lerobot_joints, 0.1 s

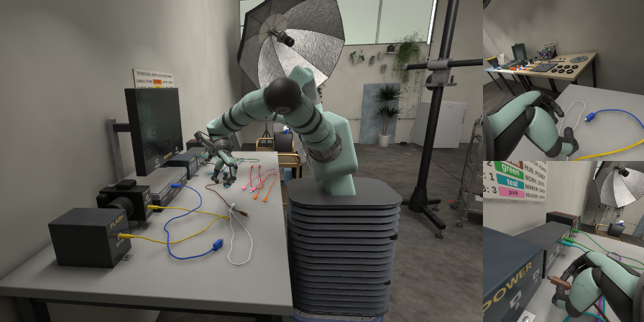R joints 129 31 -120 89 -130 103 -28, 632 -120 49, 56 -3 -83, -4 -100 1, 1, tips 14 29 91, 15 47 92, 5 38 52. L joints 151 80 -138 118 -133 137 -29, 441 410 141, 28 41 -87, 82 -57 0, 13, tips 14 -22 90, 14 -57 92, 5 -37 62. Torso joints 132. Base. Camera 292 1128 423, 11 -96 -27, -99 -11 -2
{"right_j1.pos": 129.3, "right_j2.pos": 31.5, "right_j3.pos": -119.7, "right_j4.pos": 88.8, "right_j5.pos": -130.3, "right_j6.pos": 103.1, "right_j7.pos": -28.0, "right_grip.pos": 1, "right_thumb_x.pos": 14.4, "right_thumb_y.pos": 29.2, "right_thumb_z.pos": 90.6, "right_index_x.pos": 15.4, "right_index_y.pos": 46.6, "right_index_z.pos": 92.0, "right_middle_x.pos": 5.0, "right_middle_y.pos": 38.3, "right_middle_z.pos": 52.1, "left_j1.pos": 151.0, "left_j2.pos": 80.4, "left_j3.pos": -138.0, "left_j4.pos": 117.7, "left_j5.pos": -132.8, "left_j6.pos": 136.8, "left_j7.pos": -29.5, "left_grip.pos": 16, "left_thumb_x.pos": 14.2, "left_thumb_y.pos": -21.6, "left_thumb_z.pos": 90.5, "left_index_x.pos": 14.2, "left_index_y.pos": -56.8, "left_index_z.pos": 91.6, "left_middle_x.pos": 5.3, "left_middle_y.pos": -36.7, "left_middle_z.pos": 62.2, "t1.pos": 131.7, "forward.pos": 0.0, "left.pos": 0.0, "turn_left.pos": 0.0}

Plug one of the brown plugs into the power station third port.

{"right_j1.pos": 129.2, "right_j2.pos": 31.4, "right_j3.pos": -119.7, "right_j4.pos": 88.6, "right_j5.pos": -130.4, "right_j6.pos": 102.8, "right_j7.pos": -28.0, "right_grip.pos": 0, "right_thumb_x.pos": 16.4, "right_thumb_y.pos": 46.2, "right_thumb_z.pos": 79.6, "right_index_x.pos": 19.4, "right_index_y.pos": 29.6, "right_index_z.pos": 79.0, "right_middle_x.pos": 5.1, "right_middle_y.pos": 38.3, "right_middle_z.pos": 52.0, "left_j1.pos": 151.0, "left_j2.pos": 80.4, "left_j3.pos": -138.0, "left_j4.pos": 117.7, "left_j5.pos": -132.7, "left_j6.pos": 136.8, "left_j7.pos": -29.5, "left_grip.pos": 16, "left_thumb_x.pos": 14.3, "left_thumb_y.pos": -21.7, "left_thumb_z.pos": 90.5, "left_index_x.pos": 13.9, "left_index_y.pos": -56.5, "left_index_z.pos": 91.5, "left_middle_x.pos": 5.2, "left_middle_y.pos": -36.9, "left_middle_z.pos": 62.4, "t1.pos": 131.7, "forward.pos": 0.0, "left.pos": 0.1, "turn_left.pos": 0.0}
